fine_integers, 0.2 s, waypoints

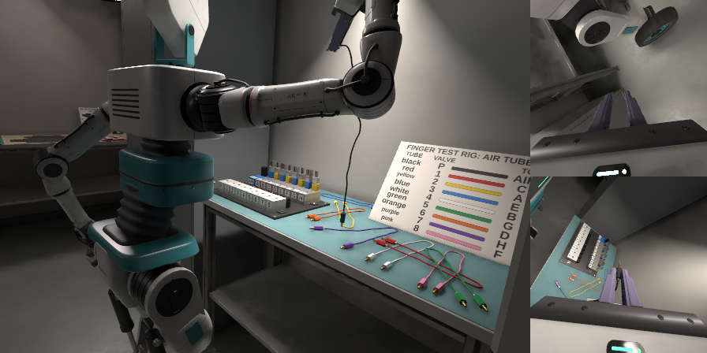R 370 -308 1383, 51 64 -57, 74 1 67, 12. L 63 372 513, 49 -19 -85, -77 36 -52, 30. Base. Camera -382 -810 1207, 70 68 -21, 71 -71 5
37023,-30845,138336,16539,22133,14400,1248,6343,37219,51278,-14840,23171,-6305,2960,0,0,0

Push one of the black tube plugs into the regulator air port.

37063,-30963,138404,16532,22133,14392,7,6297,37244,51273,-14827,23167,-6377,2960,-44,4,-1
